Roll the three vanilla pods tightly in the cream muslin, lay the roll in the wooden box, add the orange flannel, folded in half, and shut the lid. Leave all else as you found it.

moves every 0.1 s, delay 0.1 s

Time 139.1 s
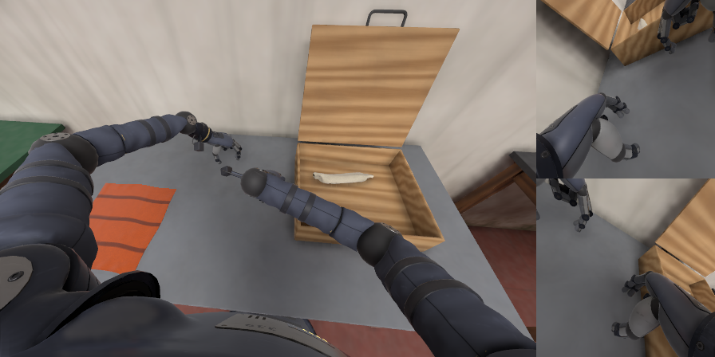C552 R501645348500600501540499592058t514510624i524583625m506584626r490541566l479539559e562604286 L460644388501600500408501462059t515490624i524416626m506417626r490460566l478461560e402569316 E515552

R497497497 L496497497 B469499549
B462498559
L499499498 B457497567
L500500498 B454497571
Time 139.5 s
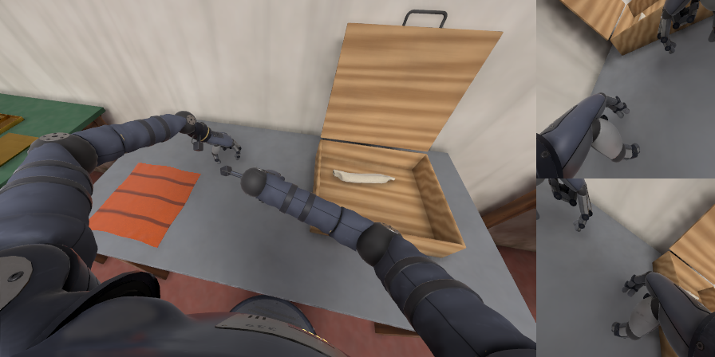C552 R501644348500600501540499592058t514510624i524583625m506584626r490541566l479539559e562604286 L460644389501600500408501462059t515490624i524416626m506417626r490460566l478461560e402569316 E515552

B453497570
B454497569
B457497565
B462498557
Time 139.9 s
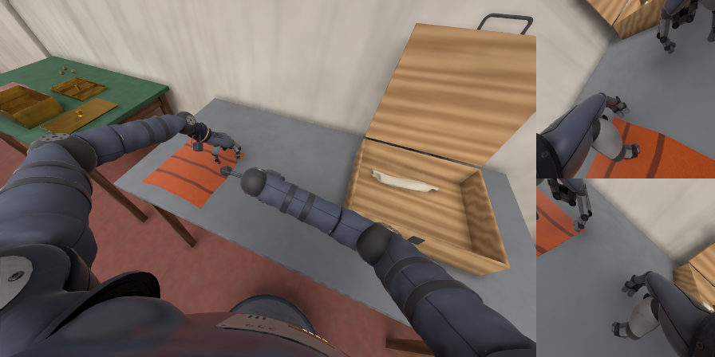C552 R501644348500600501540499592058t514510624i524583625m506584626r490541566l479539559e563604287 L460644389501600500408501462059t515490624i524416626m506417626r490460566l478461560e402569317 E515552

B469498545
B477499533
L503501502 B486499519
R503501502 B496499507
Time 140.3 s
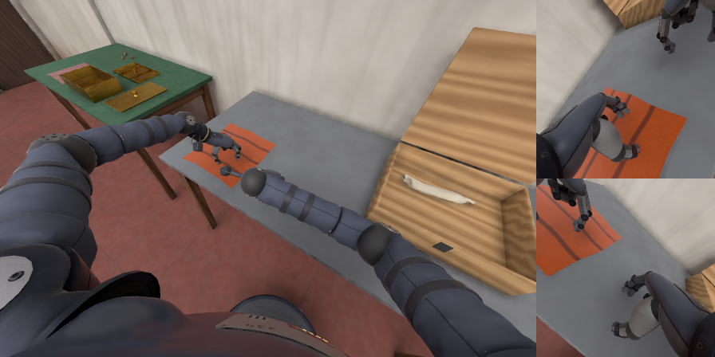C552 R501644348500600501540499592058t514510624i524583625m506584626r490541566l479539559e563604287 L460644389501600500408501462059t515490624i524416626m506417626r490460566l478461560e402569317 E515552

L503501503 B509499504
R502502502 B523500508
L501502503 B535500515
B546500520
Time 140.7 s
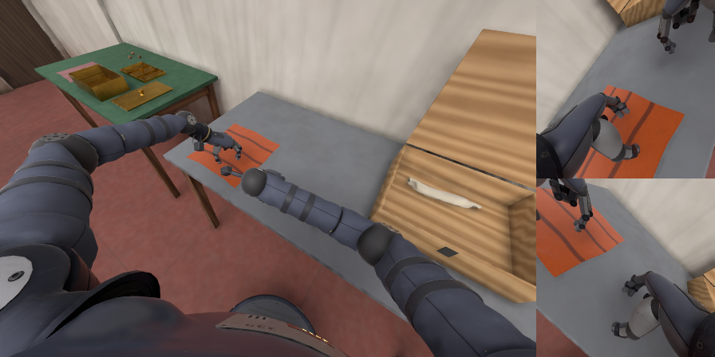C552 R501644349500600501540499592058t514510624i524583625m506584626r490541566l479539559e563604290 L461643389501600500408501462059t515490624i524416626m506417626r490460566l478461560e402569319 E515552

L499502502500500500500 B554501523
L499501501 B559501526
B560501525
B558501524
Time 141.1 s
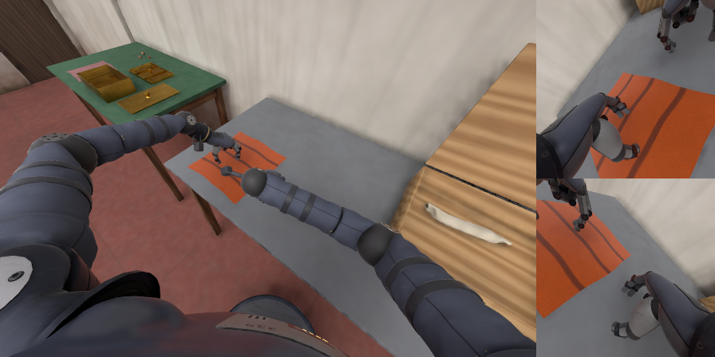C552 R501644348500600501540499592058t514510624i524583625m506584626r490541566l479539559e563604287 L460644389501600500408501462059t515490624i524416626m506417626r490460566l478461560e402569317 E515552

B553501523
B545501519
L501499498 B535501514
L501498498 B522500508
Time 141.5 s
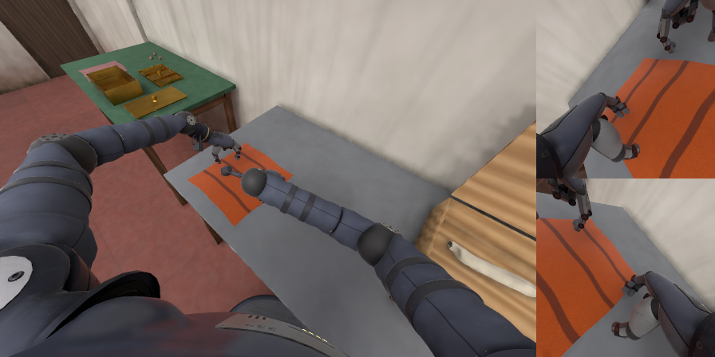C552 R501645348500600501540499592058t514510624i524583625m506584626r490541566l479539559e562604288 L460644388501600500408501462059t515490624i524416626m506417626r490460566l478461560e402569317 E515552

B509500503
hold
hold
hold
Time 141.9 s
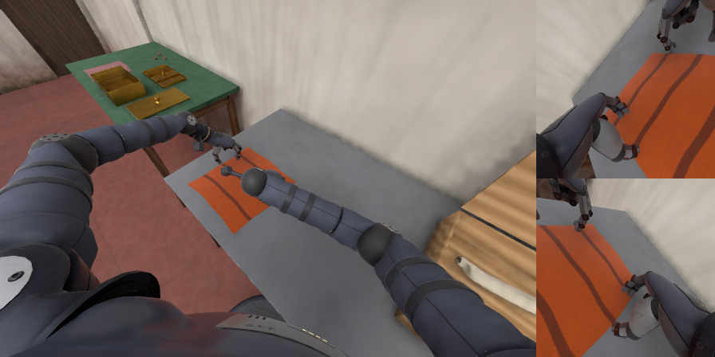C552 R501645348500600500540500592058t514510624i524583625m506584626r490541566l479539559e562604286 L460644388501600500408501462059t515490624i524416626m506417626r490460566l478461560e402569316 E515552

hold
hold
hold
hold
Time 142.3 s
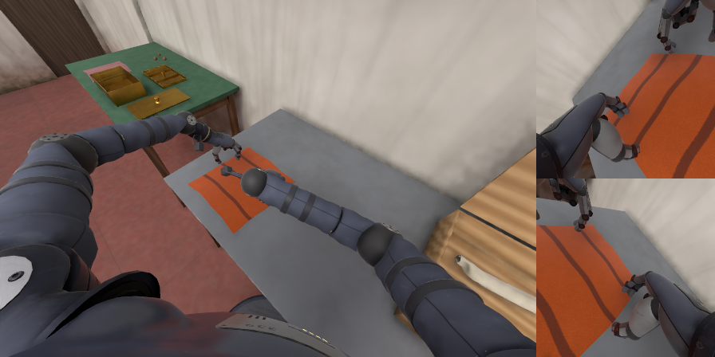C552 R501644348500600501540499592058t514510624i524583625m506584626r490541566l479539559e563604286 L460644389501600500408501462059t515490624i524416626m506417626r490460566l478461560e402569316 E515552

hold
hold
R496510504e498496503 L495509506
R493519506500499500500e495493506 L490518510500499500500
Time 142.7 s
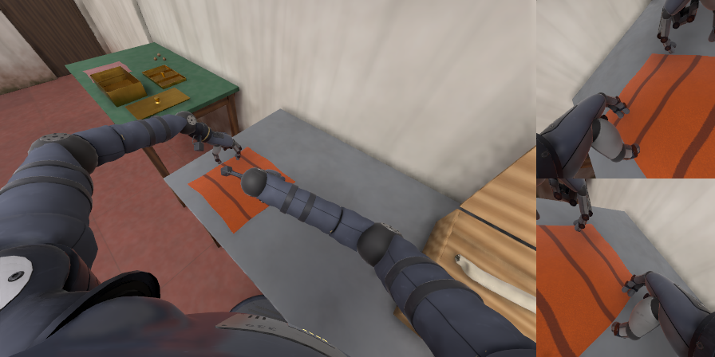C552 R501644348500600501540499592058t514510624i524583625m506584626r490541566l479539559e563604286 L461644389501600500408501462059t515490624i524416626m506417626r490460566l478461560e402569317 E515552

R494522506e496493506 L490524509
R497522503e497495504 L493524506
R499517501e498498501 L497519503
R500511500 L500512501
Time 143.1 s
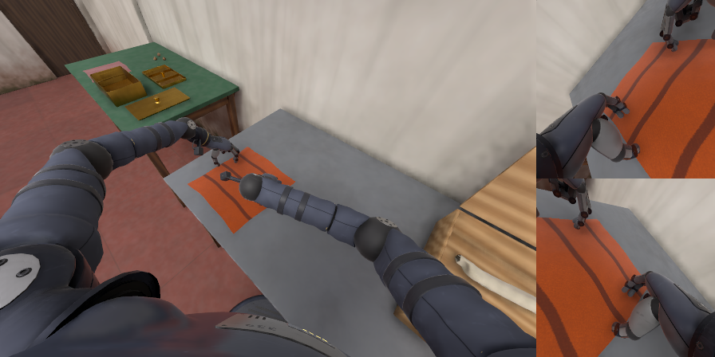C552 R499654350500600501539499592058t514510624i524583625m506584626r490541566l479539559e561602288 L457654392501600500408501461059t515490624i524416626m506417626r490460566l478461560e407575318 E515552

L500505500
R500501499
R500501500 Lt500499500
hold
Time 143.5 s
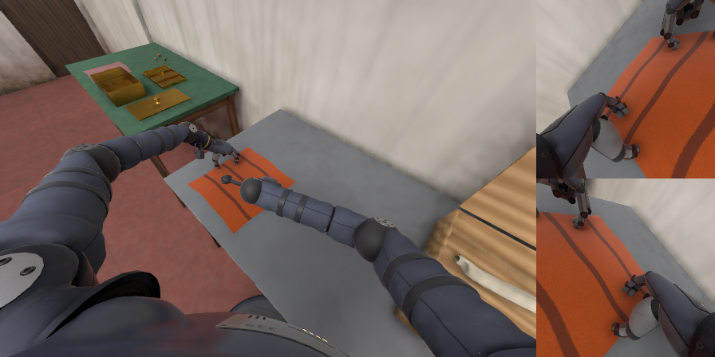C552 R499657350500600501539499592058t514510624i524583625m506584625r490541566l479539559e560602288 L457657393501600500408501461059t515490624i524416626m506417625r490460566l478461560e409577319 E515552

Rt501504500i500496500m500496500 Lt500495500i500504500m500504500
R501501500t501505500i500495500m500495500 L500501500t500494500i500505500m500505500
R501502501i500495500 L501502501m500505500
Rt500505500i500495500m500495500 Lt500495500i500505500m500505500
R502502502i500495500m500495500 L502502501t500496500i500505500m500505500
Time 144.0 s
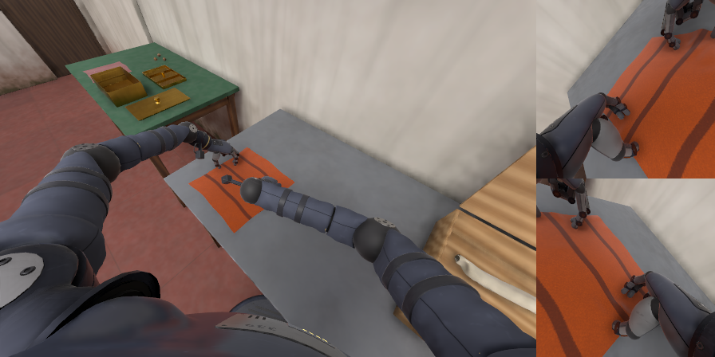C552 R499657351500600501539499592052t515513624i524579626m506580625r490541566l479539559e560602289 L457657393501600500408501461051t515487624i524421626m507420626r490460566l478461560e409577319 E515552

Rt500504500i500495500m500495500 Lt500496500i500506500m500505500
R502502502t500504500i500494500m500495500 L501502502t500496500i500506500m500505500
Rt500505500i500494500m500495500 L501502502t500496500i500506500m500505500
R502502502i500494500m500495500 Lt500495500i499506500m500506500
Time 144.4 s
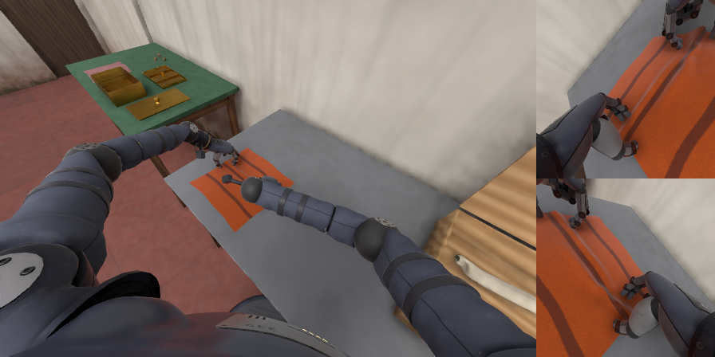C552 R499657351500600501539499592045t515515624i524574626m506576625r490541566l479539559e560602289 L457657394501600500408501461044t515485624i524426626m507425626r490460566l478461560e409577319 E515552

R503502502500500499500t500505500i500494500m500495500 L501502501i499506500m500506500
Rt500505500i500494500m500495500 L501502502t500495500i500507500m500506500
R502502502t500505500i500494500m500495500 L501502502t500495500i500507500m500506500
R502502502t500505500i500494500m500495500 L501502501t500495500i500507500m500506500
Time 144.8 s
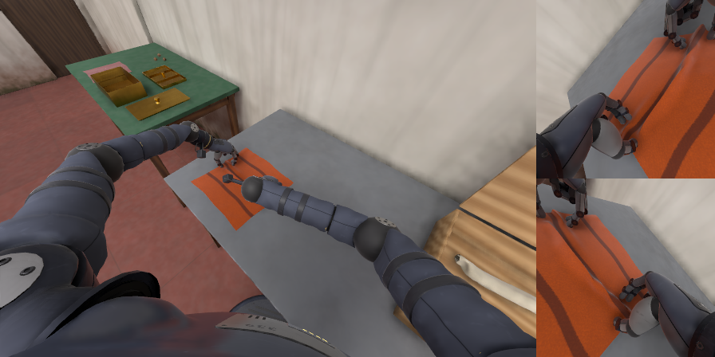C552 R500657352500600501539499592033t515519625i524566626m506569625r490541566l479539559e561602289 L458657394501600500408501461033t515481624i524433626m507433626r490460566l478461560e410577320 E515552

R502502502t500506500i500494500m500495500 L501502501t500495500i500507499m500506499
R503502501t500506500i499493500m500495500 L501502501t500495500i500508499m500506500
R503502501t500506500i499493500m500495500 L501502501t500495500i500508499m500506500
Rt500506500i499492499m500494500 L501502502t500494500m500505500
